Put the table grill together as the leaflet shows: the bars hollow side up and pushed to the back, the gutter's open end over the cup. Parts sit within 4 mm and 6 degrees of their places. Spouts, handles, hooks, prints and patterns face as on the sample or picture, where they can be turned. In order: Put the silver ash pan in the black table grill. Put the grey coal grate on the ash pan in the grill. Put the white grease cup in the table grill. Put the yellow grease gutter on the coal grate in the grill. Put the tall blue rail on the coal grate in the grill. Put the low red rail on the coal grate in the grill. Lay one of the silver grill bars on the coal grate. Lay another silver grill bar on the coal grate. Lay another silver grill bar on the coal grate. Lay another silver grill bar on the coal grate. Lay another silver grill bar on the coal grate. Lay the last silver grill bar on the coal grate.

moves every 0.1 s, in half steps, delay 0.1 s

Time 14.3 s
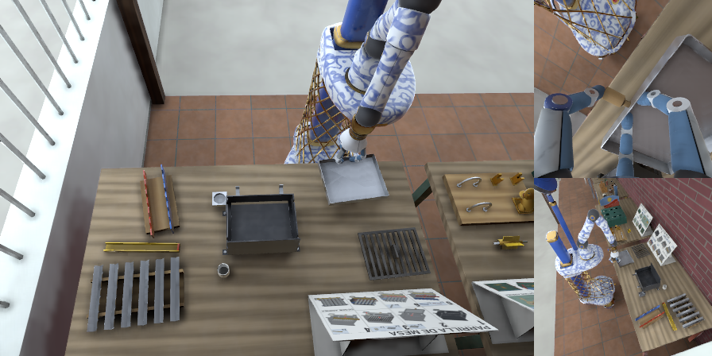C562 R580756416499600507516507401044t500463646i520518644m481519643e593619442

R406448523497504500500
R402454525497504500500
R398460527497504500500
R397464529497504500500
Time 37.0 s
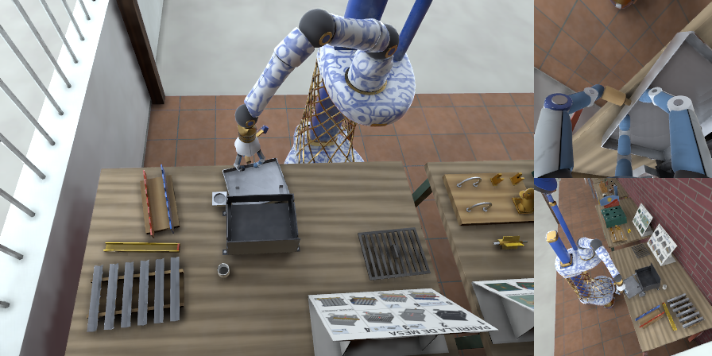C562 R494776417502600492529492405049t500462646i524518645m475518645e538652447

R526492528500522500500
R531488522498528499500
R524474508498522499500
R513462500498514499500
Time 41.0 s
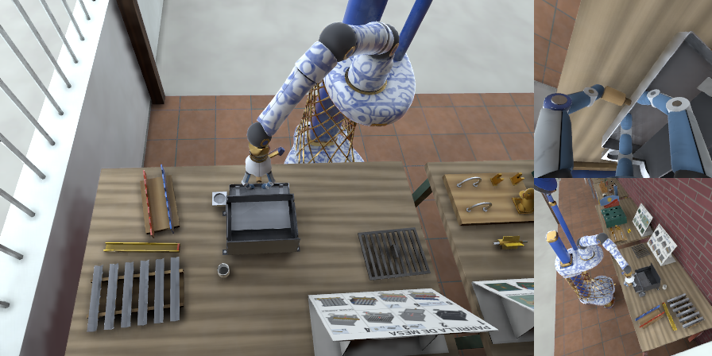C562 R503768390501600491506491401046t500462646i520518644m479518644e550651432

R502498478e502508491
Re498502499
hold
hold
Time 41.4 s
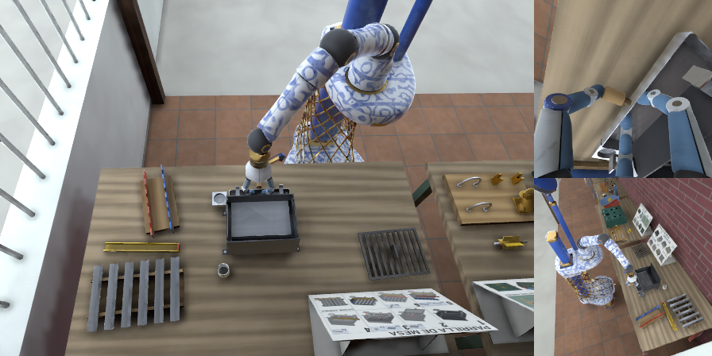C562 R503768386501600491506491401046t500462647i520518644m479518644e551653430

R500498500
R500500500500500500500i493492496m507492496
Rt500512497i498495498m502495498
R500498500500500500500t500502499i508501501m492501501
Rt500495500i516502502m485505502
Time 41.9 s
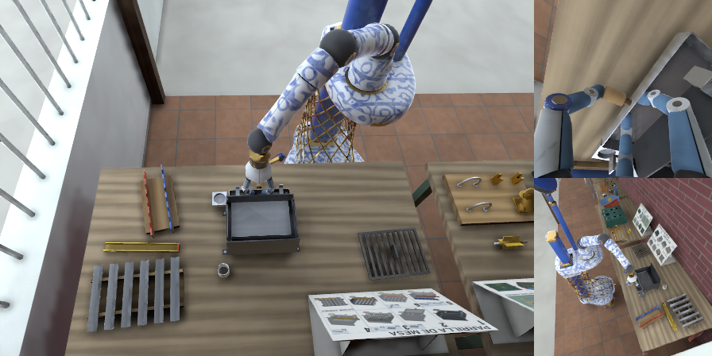C562 R503768386501600491506491401046t500462646i520519644m479519644e551654429

Rt500494500i517503502m484505502
Rt500495500i515504501m486502501
Ri507502500m494500500
Rt500499500i501500500m498499500
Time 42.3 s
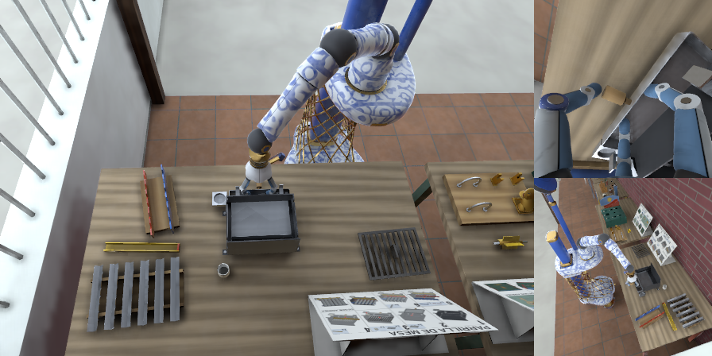C562 R503768386501600491506491401070t500457646i537522646m464523646e551653429

Rt500501500m501499500
Rt500501500
R500498500
R500486500
R500474500
R500472500
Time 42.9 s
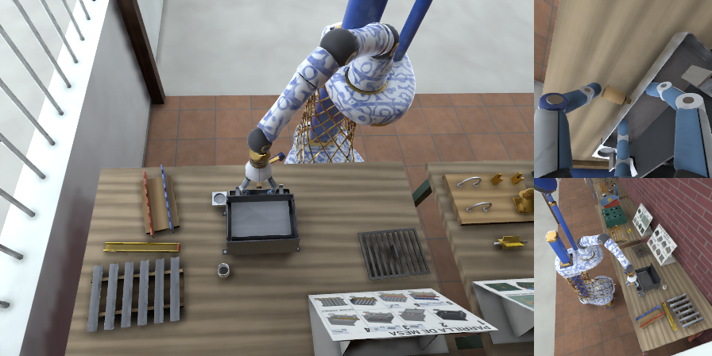C562 R503767386501600491506491401072t500456646i538522646m462522646e552653430

R500478500
R500488500
hold
hold
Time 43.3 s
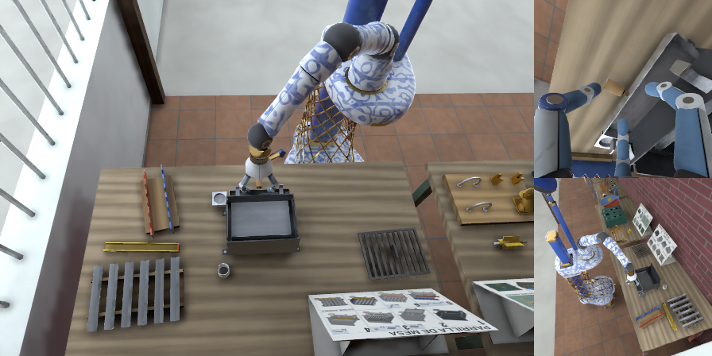C562 R503762386501600491506491401072t500456646i538522646m462522646e553650431

R499500512497500500500t500503500i498499500m502499500
R499498524493500499500t500508500i493496500m507496500
R499498534490500500500t500512500i490494500m510494500
R498498542490500500500t500512500i490494500m510494500
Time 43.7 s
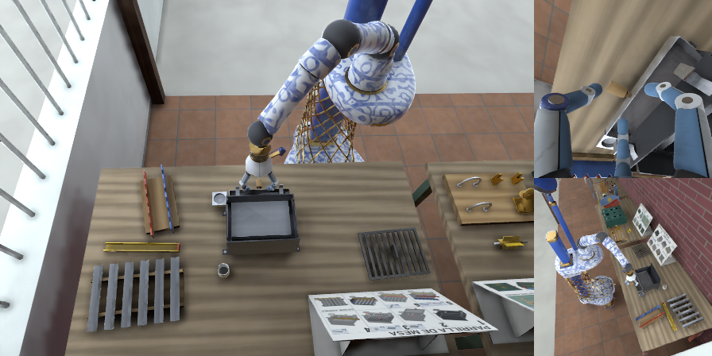C562 R503762388501599489506489401066t500460647i536521647m464521646e552648433

R497498546488500499500t500512500i490494500m510494500
R497498546488500499500t500512500i490494500m510494500
R496500545488500499500t500512500i490494500m510494500
R496506540488500499500t500512500i489494500m510494500
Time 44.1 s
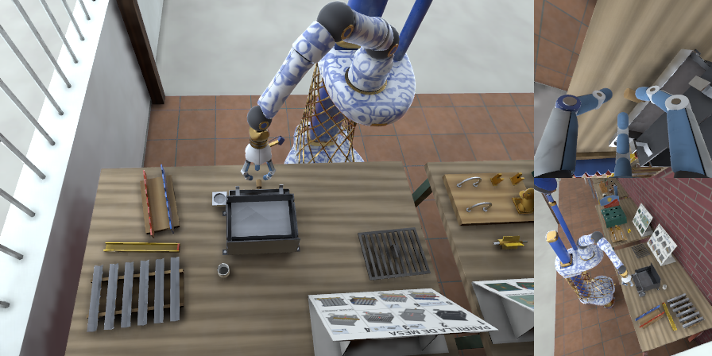C562 R503762398501598480506480402037t500476647i524514647m477514646e548643443

R498520529491500498500t500505500i489494500m510494500
R500532513496500499500t500505500i495497500m504497500
R502530491t500504500i495497500m505497500
R502520471t500503499i496498498m503498498
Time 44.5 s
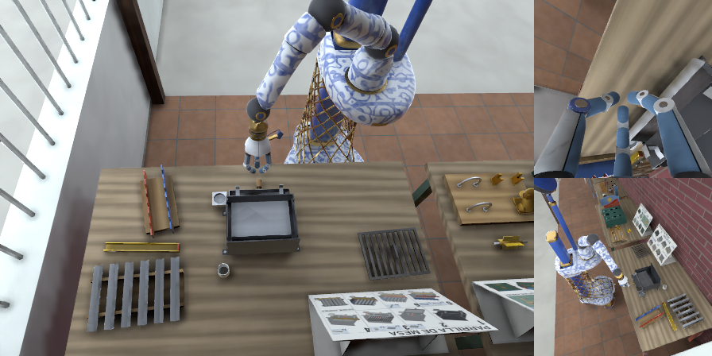C562 R502766404502597474506474404013t500486647i512507647m487507647e542643450

R504510460t500507497i490494495m510495495
R503504454t500501499i498499499m502499499
R504500452t500504498i495497497m505498498
R504500452t500503499i497498499
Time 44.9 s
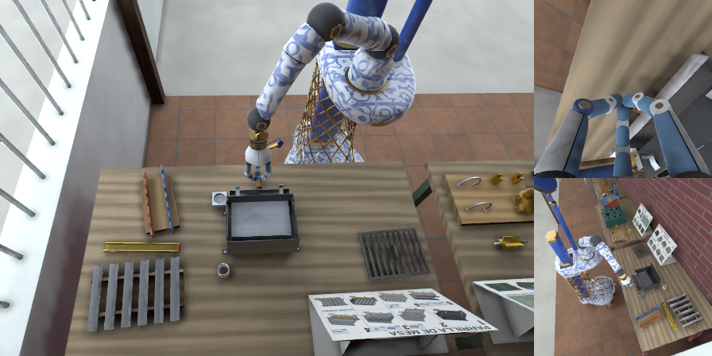C562 R503769396502597474506474404001t500491645i507504645m493504644e543647445

R504500462t500506498i493496497m506496497
R502498471t500501500i499500500m500500501
R502498481t500497501i503502502m497502502
R503500487t500497501
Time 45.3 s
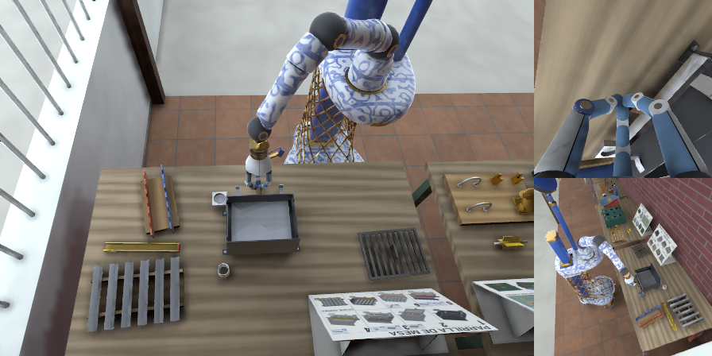C562 R504769387502597474506474404000t500492645i506503645m493504645e545650439

R501500493
Ri502502501
Ri502502501
hold
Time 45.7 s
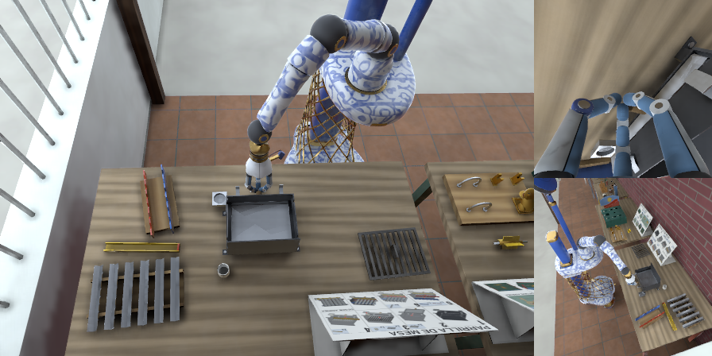C562 R504769385502597474506474404005t500489646i509505646m491505646e545650438

hold
R499494512t500494500i507505500m495503500
R498484522t500491500i511508500m492505500
R498452519i508505500
R501422508i503502500
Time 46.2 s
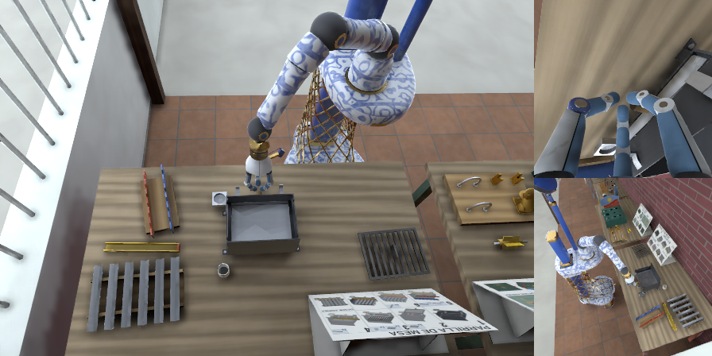C562 R504768388502597474506474404016t500484646i515509646m487507646e545648440

R511404499500504500500i500499500m498501501
R527404488503510500500i499499500
R558430471506520499500
R584460457506530499500
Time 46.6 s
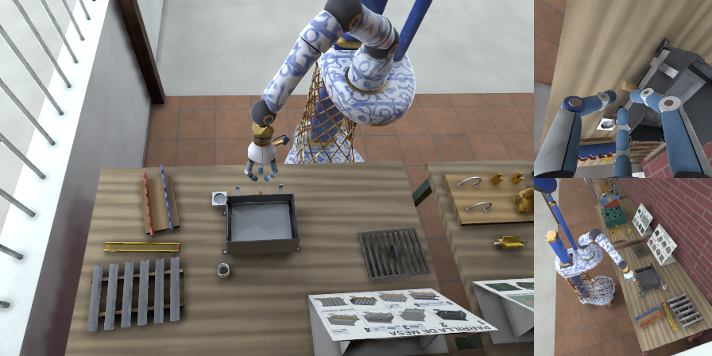C562 R506749388501597474503474403024t500480646i518510646m482510647e554636443

R598484452507536498500
R601500452508538499500
R602512450508538499500
R602516450507538498500
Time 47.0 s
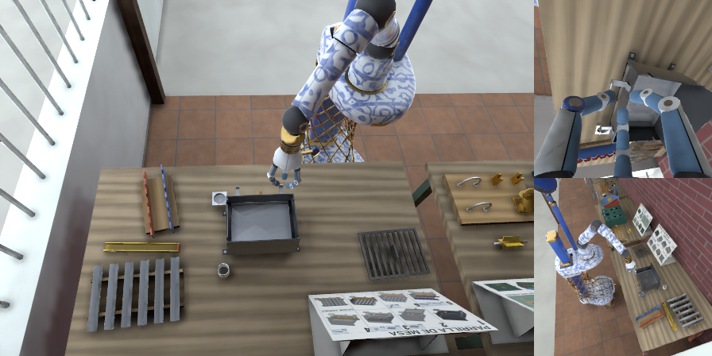C562 R526744378495598479478479405024t500480646i517510647m482510647e571630436

R599518451507538498500
R599520451507538498500
R602520450505538496500
R601520452505538496500
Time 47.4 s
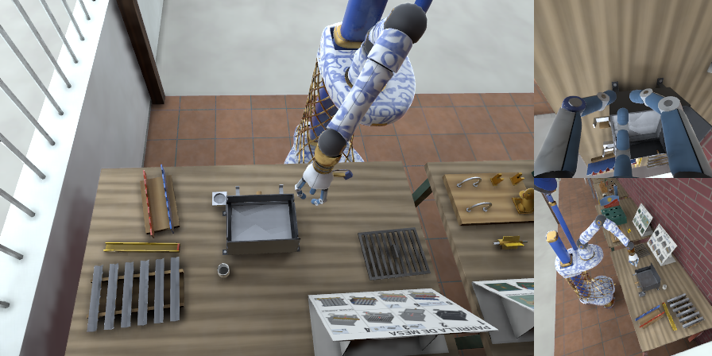C562 R548748367492599486451484414024t500480646i517510647m482510647e589633426

R598518452505538496500
R598520452504538495500
R599520451504538495500
R601520452504536495500
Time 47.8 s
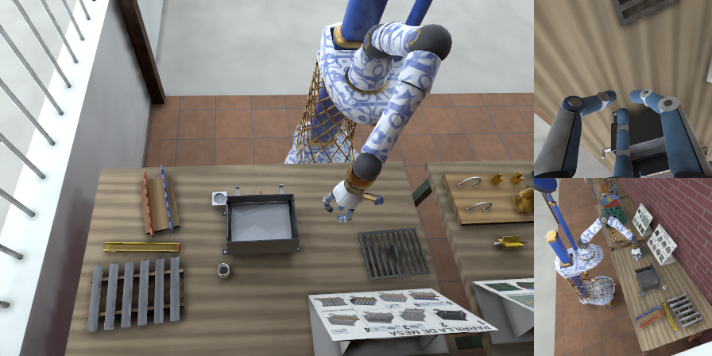C562 R570752357492599492428489431024t500480646i517510647m482510647e605640418

R598520452502536494500
R599520451502538494500
R598522452502538494500
R597524454502536494500
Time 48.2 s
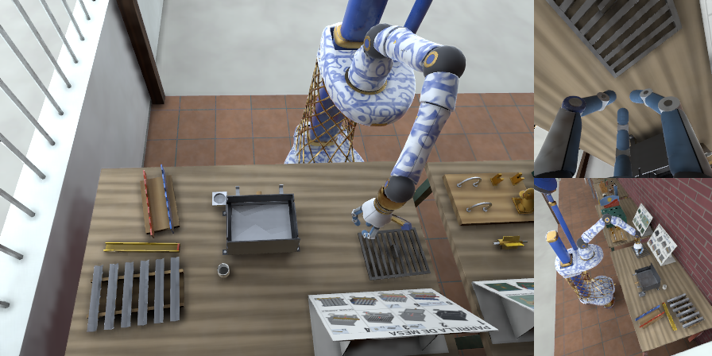C562 R592756346494600497411493454024t500480646i517510647m482510647e617651413

R592526457501534493500
R581528461501532493500
R563528468499526494500
R547528476498518496500
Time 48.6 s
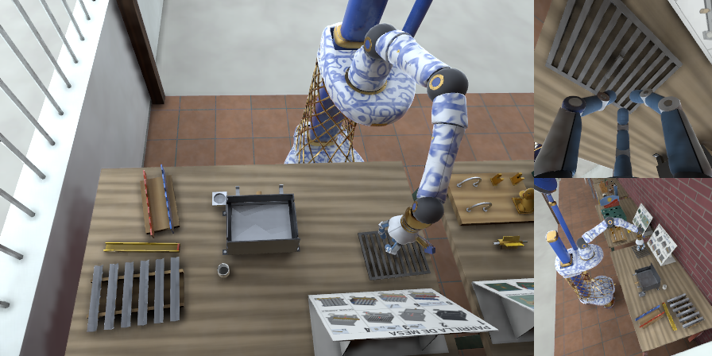C562 R612762336498600500402498479024t500480646i517510647m482510647e624664408

R527524488500510497500
R511518496
R501510498
R498504499498500499500
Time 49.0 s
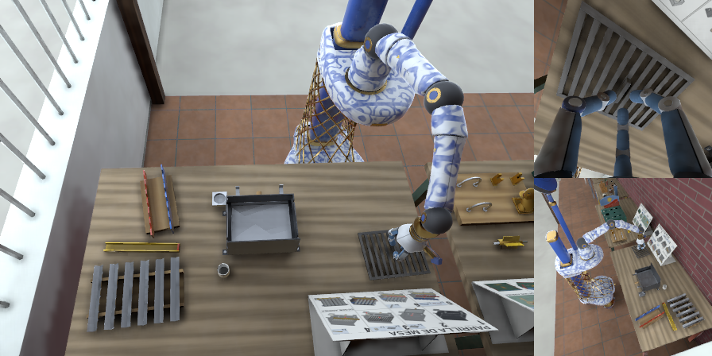C562 R619767333499600501401499488024t500480646i517510647m482510647e626672407

hold
hold
R500498500
hold
hold
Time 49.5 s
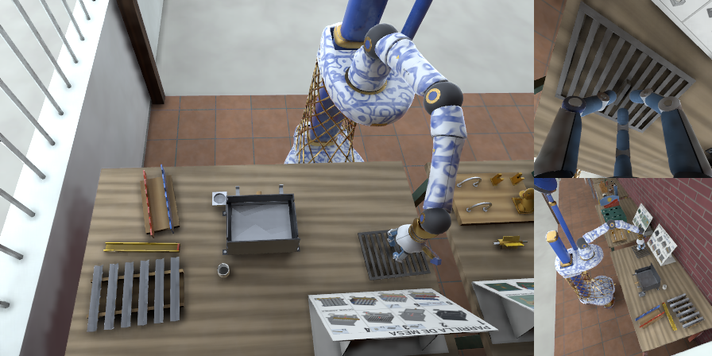C562 R619768333500600500401500488024t500480646i517510647m482510647e625672407

hold
R499508502
R497516500
R497524500499502502500
R499528502
R499524502498500499500
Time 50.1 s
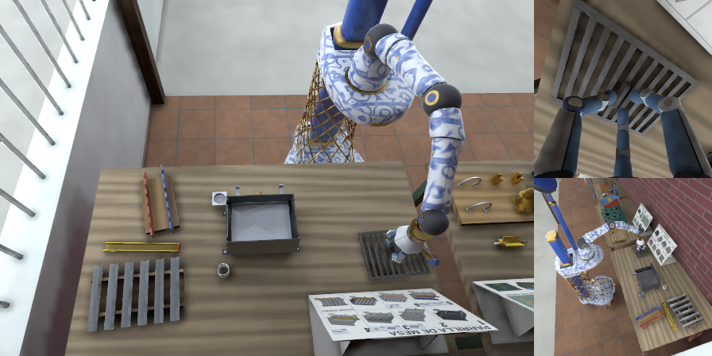C562 R619771333499600500401499488024t500480646i517510647m482510647e625674406

R500514500
R500506500500500500500
hold
hold
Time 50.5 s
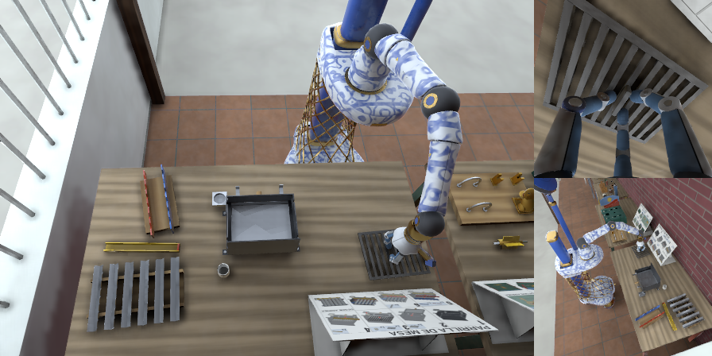C562 R619775333500600499401500488024t500480646i517510647m482510647e625676406

hold
Rt500504500i496498500m505497500
hold
Rt500504500i496497500m505497499
Rt500504500i496497500m505497499
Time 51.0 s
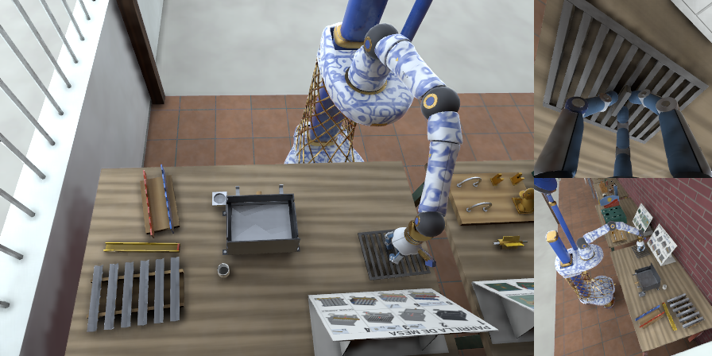C562 R619775333500600499401500488017t500483646i514508647m486508647e625676406

Rt500504500i496497500m505497500
Rt500500501i495498500
Rt500499500i499500500m505497500
Rm506496499
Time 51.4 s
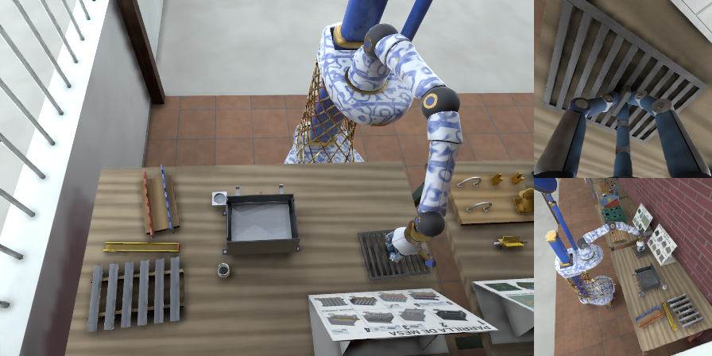C562 R619775333500600499401500488010t500485647i511507647m490506648e625676406

Rm506496499
Rt500510496i488493494m511493493
Rt500519490i478487485m521487483
Rt500525486i473484478m527483475
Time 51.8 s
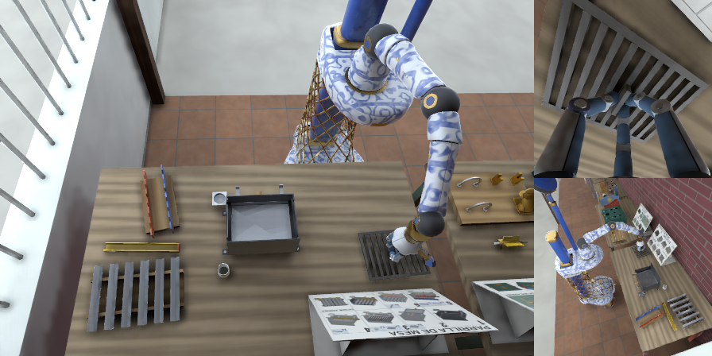C562 R619775333500600499401500488004t500486647i507505646m494505647e625676406

Ri476485480
Rm525484477
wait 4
R499496502
hold
hold
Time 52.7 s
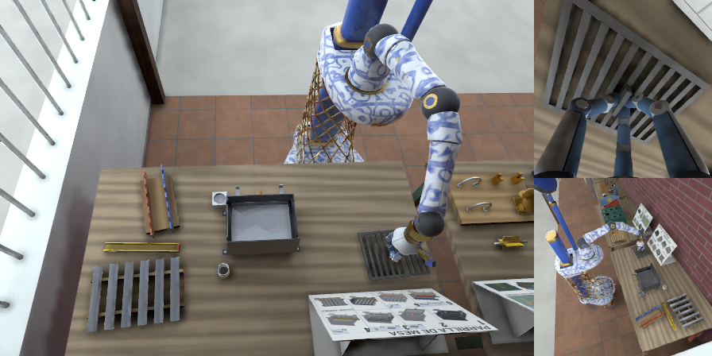C562 R618775333500600499401500488002t500487646i506505645m495505646e625676406

hold
R500484500t500523486m524482478e508494503
R500468500
R502444507
R504422518
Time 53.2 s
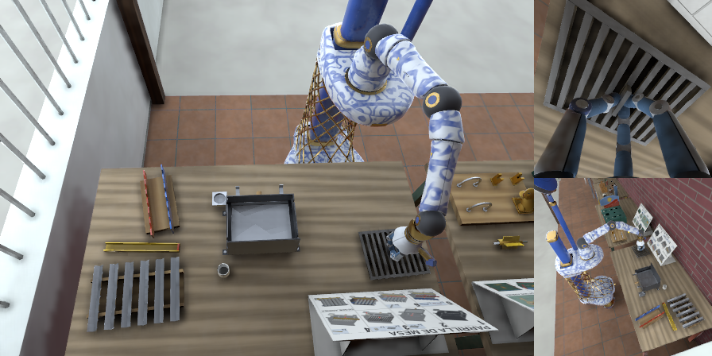C562 R618772333500600499401500488002t500487646i506505645m495504646e626674406

R510412539i476485480m525484477
R515412555500502500500
R518416565
R518418568502502501500
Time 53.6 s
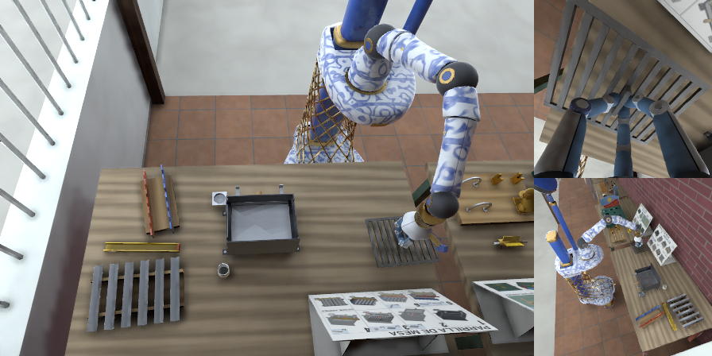C562 R621756340500600498401500489002t500487646i506505645m495505646e630657414

R520420569
R520422569503502500500
R517428566503502500500
R515436559
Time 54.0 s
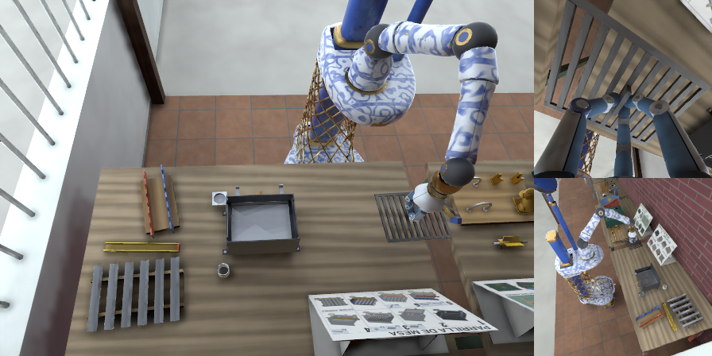C562 R625739355500600499400500490002t500487646i506505645m495505646e634638428

R514446547502502501500
R510456536
R506470525
R503480515
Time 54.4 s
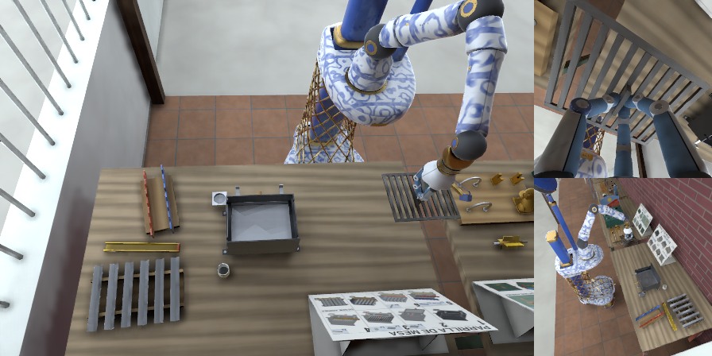C562 R628728366500600499400500491002t500487646i506505645m495505646e634628439

hold
hold
hold
hold
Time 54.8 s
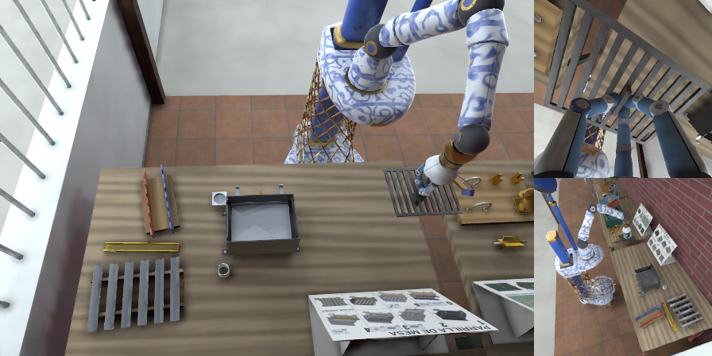C562 R628726368500600499400499491002t500487646i506505645m495505646e634627441

hold
hold
R502498501
hold
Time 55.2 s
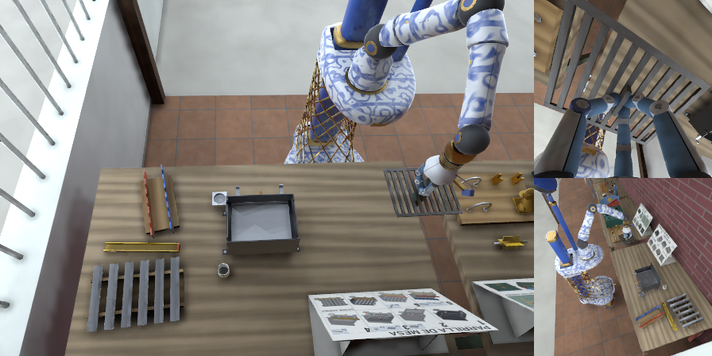C562 R628726368500600500400499491002t500487646i506505645m495505646e634627441

hold
hold
B500498500
B501493500
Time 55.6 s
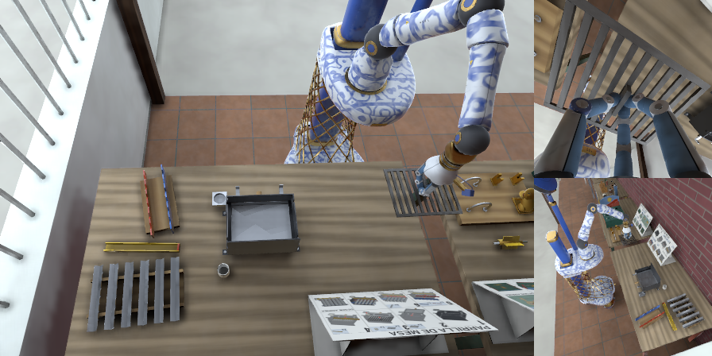C562 R629726368499600500400499491002t500487646i506505645m495505646e634627441

R497494500 B503486500
B505478500
B506471500
B507464500
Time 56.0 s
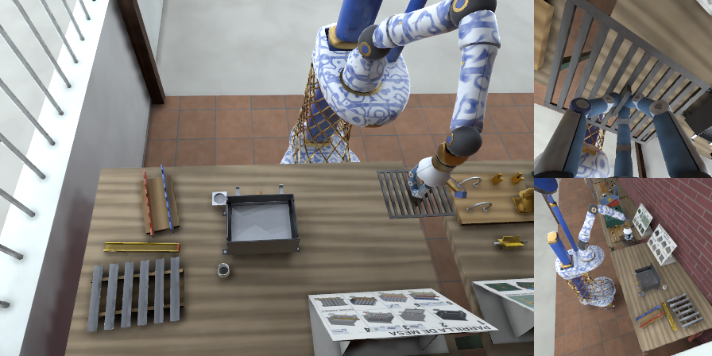C562 R621726366499600500400499491002t500487646i506505645m495505646e628627439

B508458500
B510452500
B511447500
B512442500
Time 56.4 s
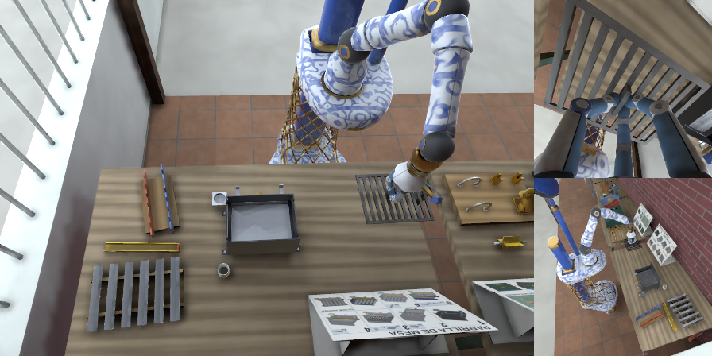C562 R602726361499600499400499491002t500487646i506505645m495505646e611627434

B512438500
B513435500
B514433500
B514432500
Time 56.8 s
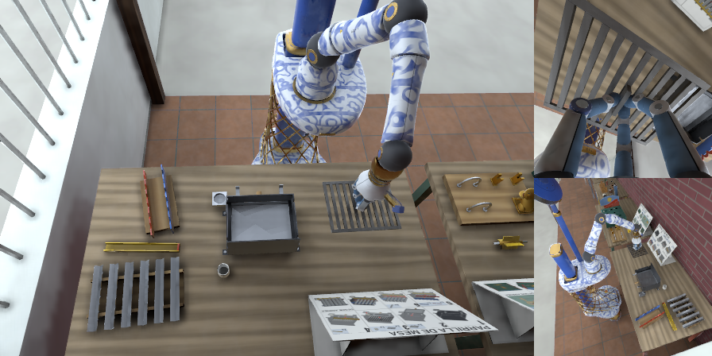C562 R575726353499600500400499491002t500487646i506505645m495505646e584627427

B514431500
B514430500
B514431500
B513434500
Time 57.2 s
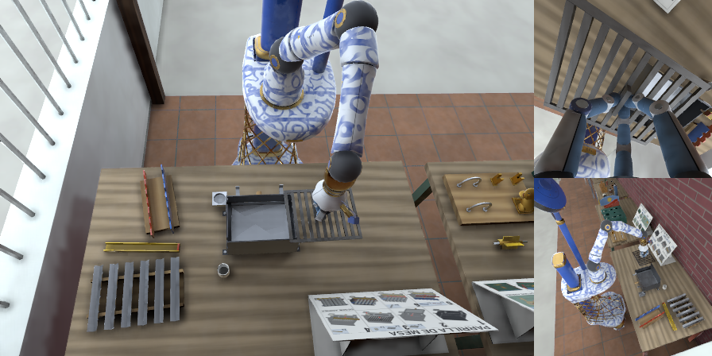C562 R545726345500600500400500491002t500487646i506505645m495505646e554627418

B513436501
B512439501
B511443500
B510447500
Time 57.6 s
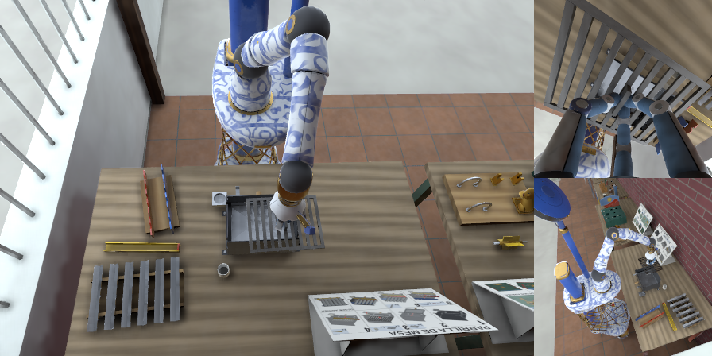C562 R518726337500600500400500491002t500487646i506505645m495505646e527627411

B510453500
R502496501 B509460500
B507466500
B505473500
